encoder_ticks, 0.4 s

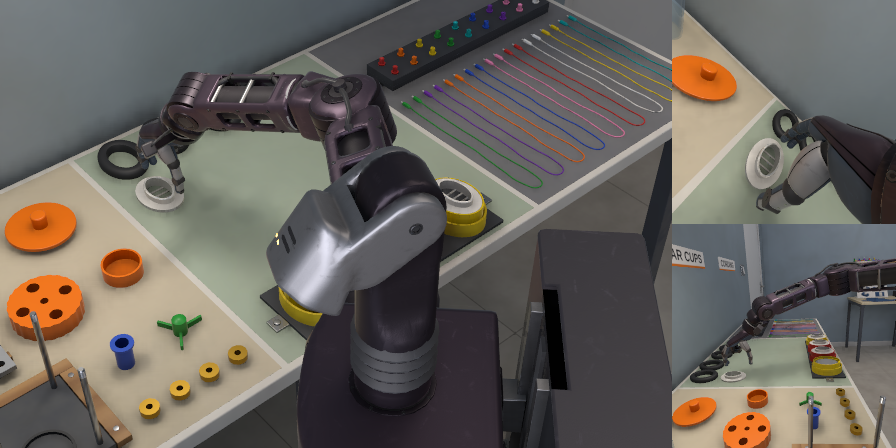R joints 54 86 -73 64 76 -39 33, 409 -658 62, 0 0 -100, 71 -71 0, 68, tips 13 -1 104, 20 79 105, 5 80 106, -8 34 55, -18 33 50. Torso joints 627. Base. Camera 45 535 1061, 7 -74 -67, -100 -8 -1
2665,3028,1221,2772,2912,1602,2424,68,13,-1,104,20,79,105,5,80,106,-8,34,55,-18,33,50,627,0,0,2048

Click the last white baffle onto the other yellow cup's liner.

2670,2971,1229,2664,2953,1613,2342,68,13,-1,105,20,79,105,5,80,106,-8,34,55,-18,33,50,627,0,0,2048
